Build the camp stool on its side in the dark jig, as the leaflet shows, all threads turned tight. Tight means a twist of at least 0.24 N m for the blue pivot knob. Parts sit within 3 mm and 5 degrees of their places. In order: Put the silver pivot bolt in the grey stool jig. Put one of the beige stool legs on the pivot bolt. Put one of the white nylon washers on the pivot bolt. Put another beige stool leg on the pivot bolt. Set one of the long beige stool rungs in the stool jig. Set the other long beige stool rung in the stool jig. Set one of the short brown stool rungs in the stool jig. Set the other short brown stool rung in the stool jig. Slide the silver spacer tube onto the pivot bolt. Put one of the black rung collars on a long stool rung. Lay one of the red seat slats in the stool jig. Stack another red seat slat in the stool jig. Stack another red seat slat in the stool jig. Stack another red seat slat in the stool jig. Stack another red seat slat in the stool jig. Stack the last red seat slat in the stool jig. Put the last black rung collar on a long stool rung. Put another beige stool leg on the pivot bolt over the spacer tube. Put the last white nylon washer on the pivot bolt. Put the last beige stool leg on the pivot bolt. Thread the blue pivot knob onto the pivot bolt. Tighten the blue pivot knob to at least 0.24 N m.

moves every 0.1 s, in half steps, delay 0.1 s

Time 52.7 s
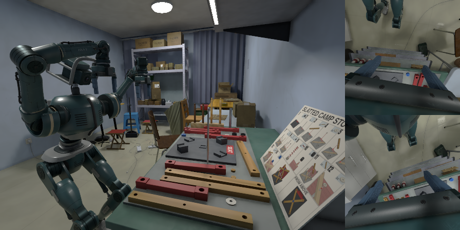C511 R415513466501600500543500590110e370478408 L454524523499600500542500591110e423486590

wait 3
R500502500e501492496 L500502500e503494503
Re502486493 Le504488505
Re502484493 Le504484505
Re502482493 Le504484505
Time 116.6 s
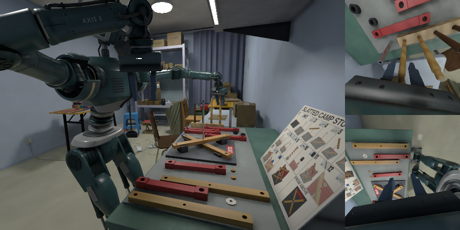C511 R481513372501598519400500508043e413480333 L591548562519596518433499574034e506485560

L499500498500500500466
hold
L500500500
hold
hold
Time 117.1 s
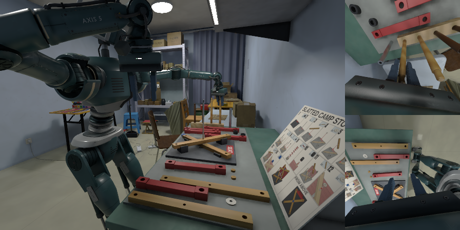C511 R481513372501598519400500508043e413480333 L591548562519596518433499574016e506485560

hold
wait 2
L500492500
L502480499
L502460499
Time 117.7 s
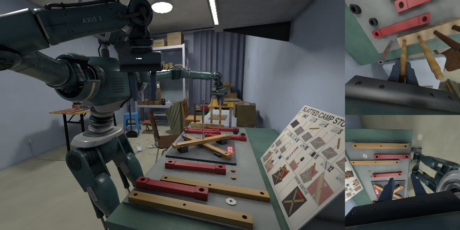C511 R481513372501598519400500508043e413480333 L591547562519596518433499574015e506485560

L499442498
L496432493500502500500
L496432485500504500500e493468498
L492450465500508500500e494472500
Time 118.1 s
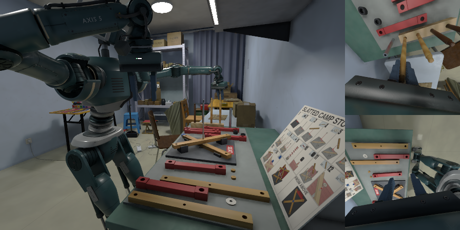C511 R481513372501598519400500508043e413480333 L591535561519596518434499575015e506481559

L488472443500512500500e494478502
L483490420500518500500
L478496404500522500500
L477500394500524500500
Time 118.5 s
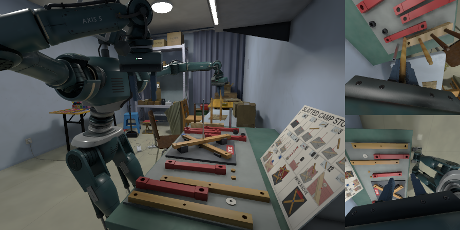C511 R481513372501598519400499508043e413480333 L588529547521596516442499582015e504476560

L476500390501526502500
L476500390499526502500
L474500391498524501500
L475500393500524500500e512482469
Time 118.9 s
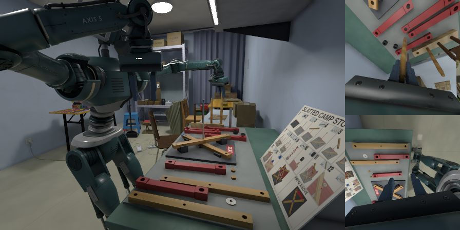C511 R481513372501598519400500508043e413480333 L583529524523597512458499591015e505474557

L476500390500526500500
L476500390500526500500
L476502390498524501500
L476500390498524501500
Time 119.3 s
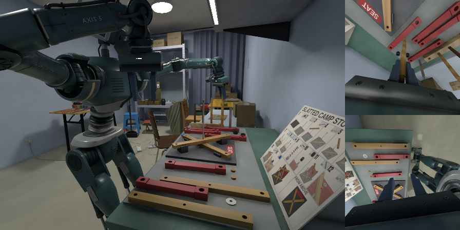C511 R481513372501598519400500508043e413480333 L578530501525597507476499597015e508471550

L476500390500524500500
L474500391500526500500
L474502389500526500500e514492435
L476504390498524501500e513494432
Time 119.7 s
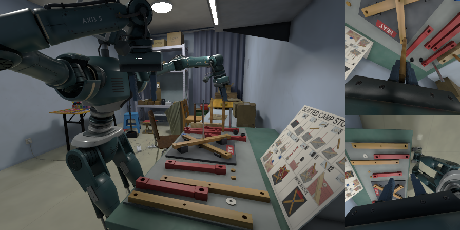C511 R481513372501598519400499508043e413480333 L572530478525597502494499600015e513471538

L476506390500524500500
L477510392500524500500
L475514393499526498500
L476514395498526499500
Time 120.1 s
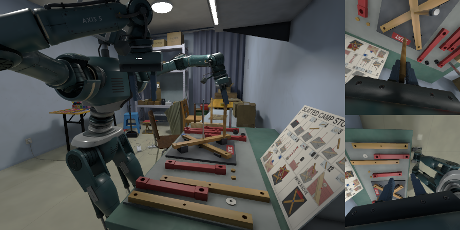C511 R481513372501598519400500508043e413480333 L567531454525597498511499599015e515470522

L477514398498524501500
L481512414500518500500
L486512431500514500500
L491510455500510500500
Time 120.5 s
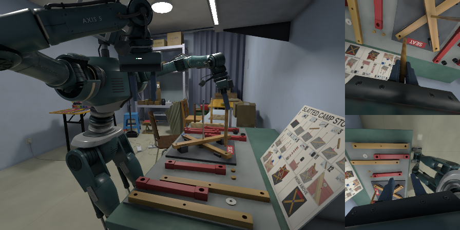C511 R481513372501598519400500508043e413480333 L563534434525597493527500596015e516474507

L494508473500508500500
hold
hold
L500500500
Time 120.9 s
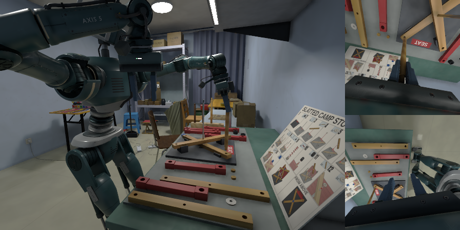C511 R481513372501598519400500508043e413480333 L562536429524597492531500595015e515475501

hold
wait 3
L500508500
L501516498
L501520498
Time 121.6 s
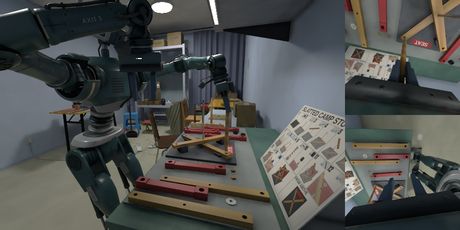C511 R481513372501598519400500508043e413480333 L562537429524597492531500595015e515476501

L501518498
L500518500
L500518500
L500518500
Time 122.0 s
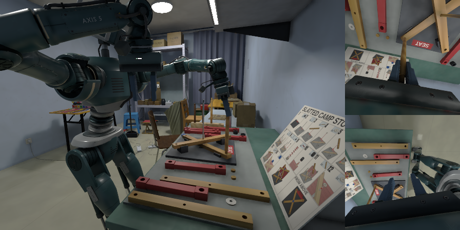C511 R481513372501598519400500508043e413480333 L562541429524597492531500595015e515478500

L500516500
L500510500
hold
hold
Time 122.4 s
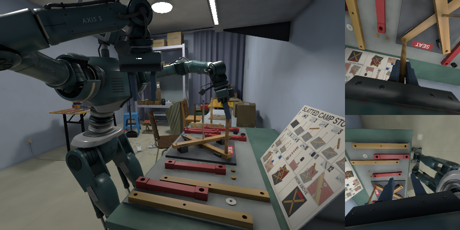C511 R481513372501598519400500508043e413480333 L562543429524597492531500595015e516479500

hold
hold
L500500500500500500517
hold
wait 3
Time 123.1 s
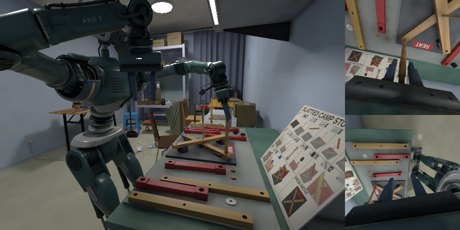C511 R481513372501598519400500508043e413480333 L562543429524597492531500595032e516479500

hold
hold
hold
hold
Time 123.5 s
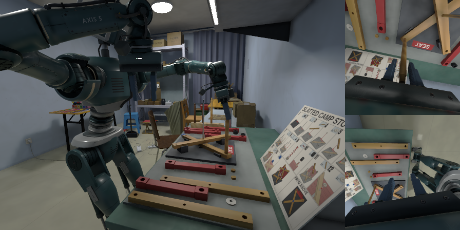C511 R481513372501598519400500508043e413480333 L562543429524597492531500595032e516479500

hold
hold
hold
L496494501500498500500
L488484503
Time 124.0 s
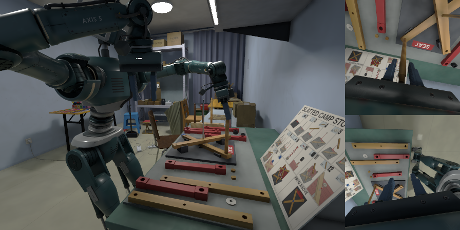C511 R481513372501598519400500508043e413480333 L562543429524597492531500595032e516479500

L472474510500494500500e497468518
L458470519501488502503
L444470531501482504500
L440472545502478506500
